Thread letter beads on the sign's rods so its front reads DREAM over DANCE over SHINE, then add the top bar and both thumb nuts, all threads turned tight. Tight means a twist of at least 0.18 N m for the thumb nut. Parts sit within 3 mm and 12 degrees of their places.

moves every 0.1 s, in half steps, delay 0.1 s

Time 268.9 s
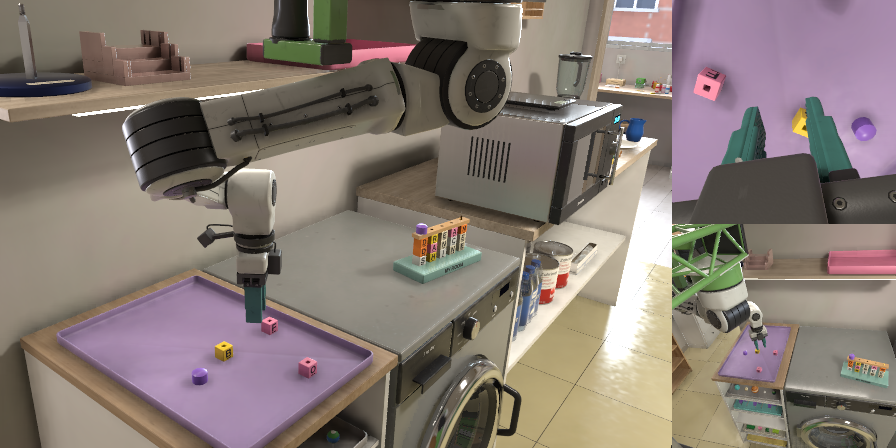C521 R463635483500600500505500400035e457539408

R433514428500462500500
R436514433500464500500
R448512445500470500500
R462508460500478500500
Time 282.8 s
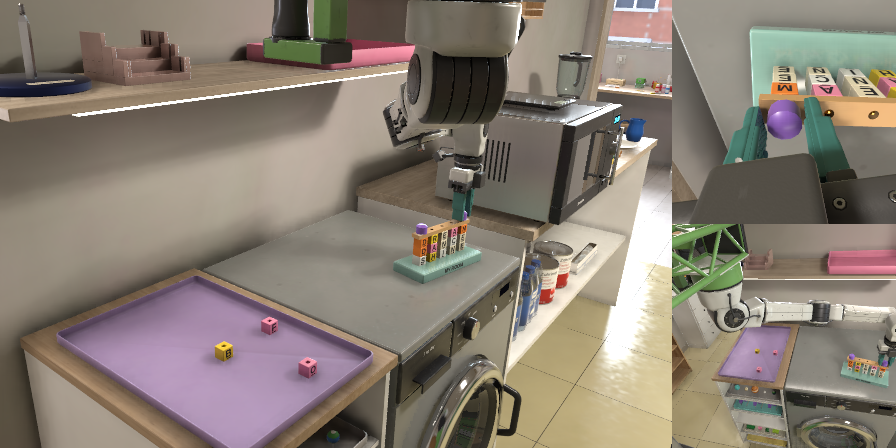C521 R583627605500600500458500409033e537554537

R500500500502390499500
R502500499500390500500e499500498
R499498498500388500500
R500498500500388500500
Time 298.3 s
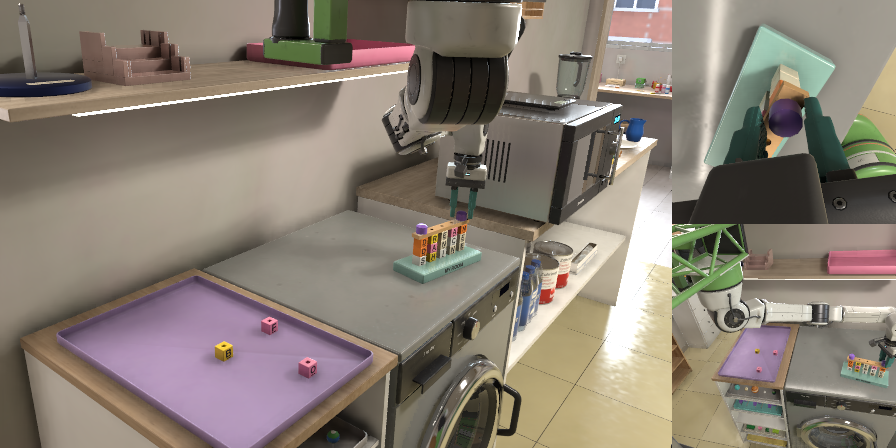C521 R582626606500600501600500500033e538556537

R502500499500392500500e502500499
R500500500502392499500
R500498500502392499500
R499500498499392498500
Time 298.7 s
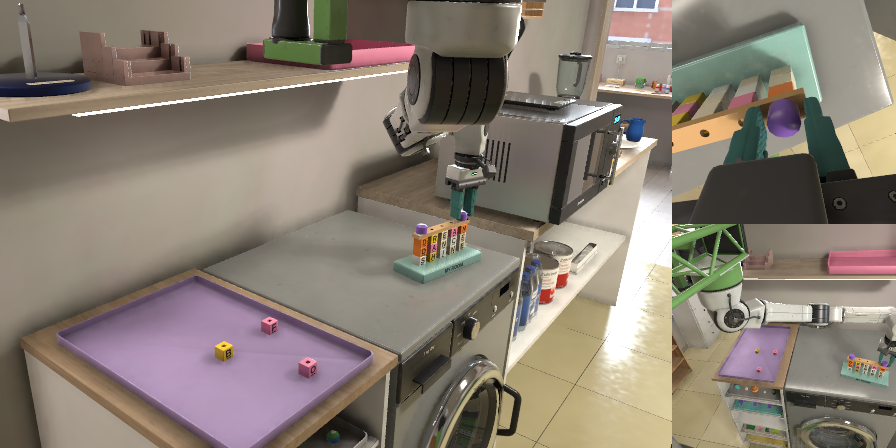C521 R583626606499600501571500571033e538557536

R498500501500392500500
R501500502500392500500e503500498
R502500499502400499500
R500498500502436499500
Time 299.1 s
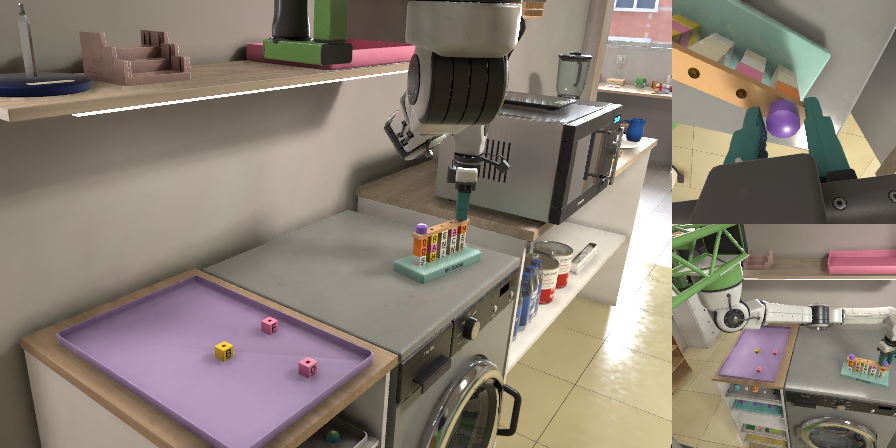C521 R583626606500600500500500600033e538558536

R500500500500476500500
hold
R502500499500500500482
R500498500
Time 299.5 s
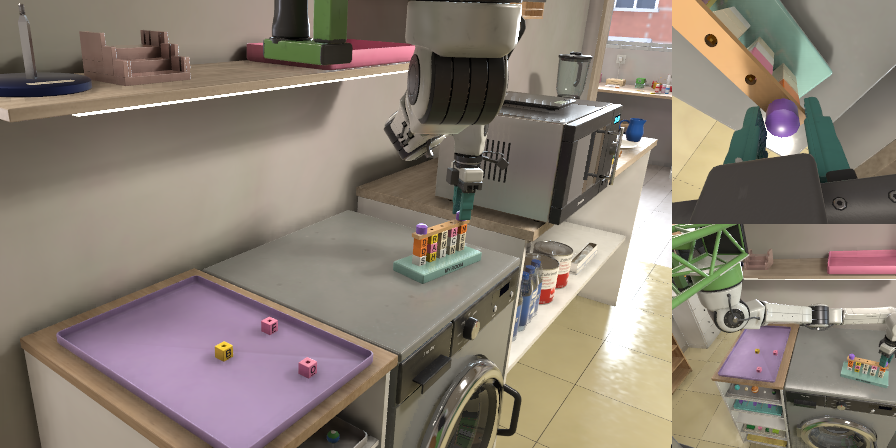C521 R583626606500600501481499598033e539558536

hold
hold
hold
hold
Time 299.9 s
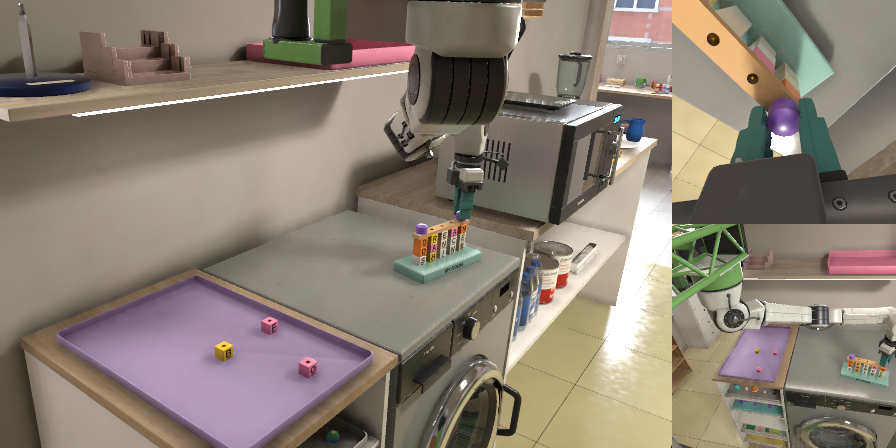C521 R583626606500600500481500598025e539558536

R499498503500508500500
R499498503500544500500
R499498503500582500500
R499498503500604500500
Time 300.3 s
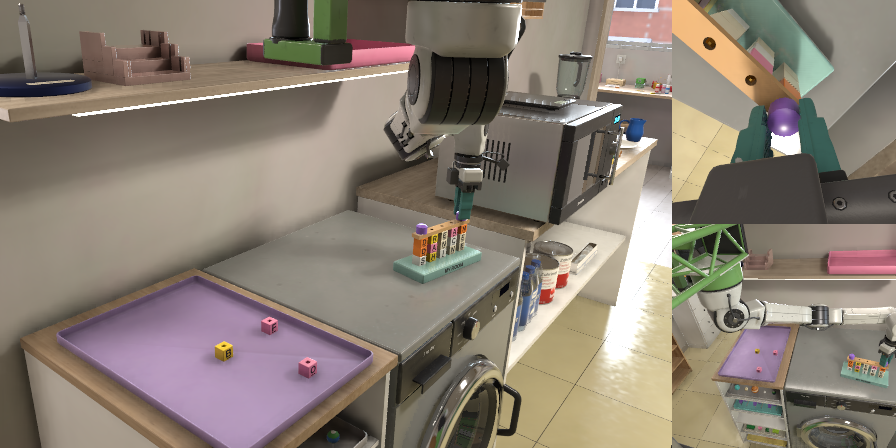C521 R583626606500600500502500600025e538558536

R499498503500608500500e498488504
R499498503501608502500
R499498503501608502500
R499498503500608500500
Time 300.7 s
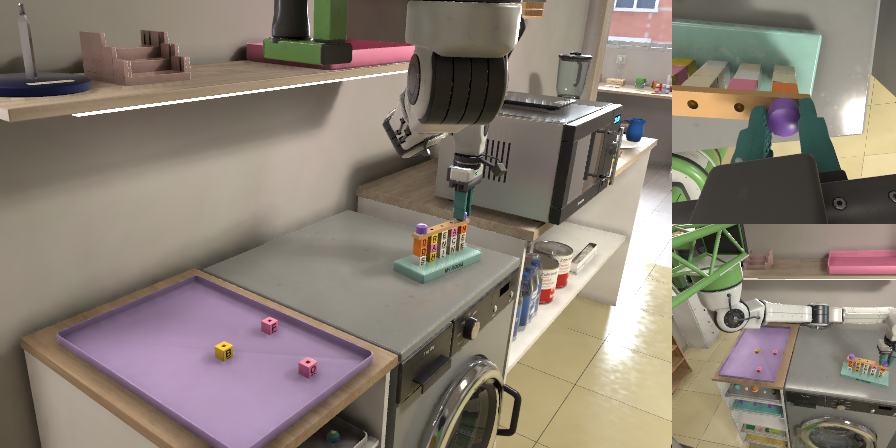C521 R583626605500600501571500571025e538557536

R499498503500608500500
R499498503501608502500
R499498503501608502500e500488504
R499498503501608502500
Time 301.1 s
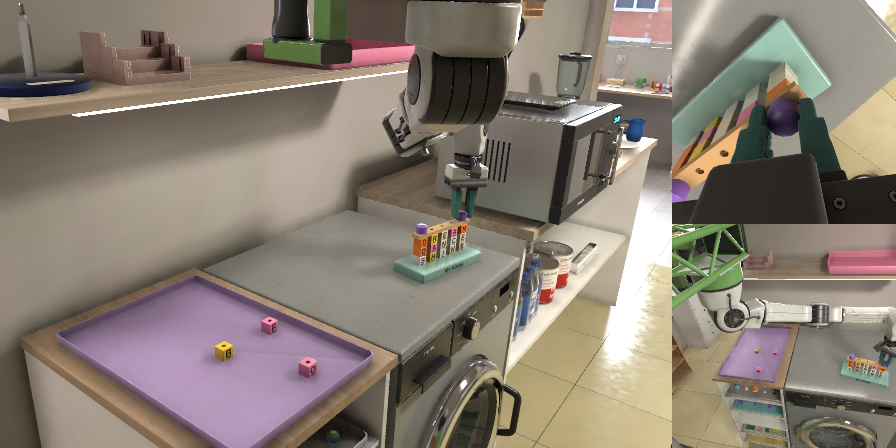C521 R583626605500600500600500491025e537556537

R499498503501610502500
R499498503501610502500
R499498503501608502500
R499498503501608502500
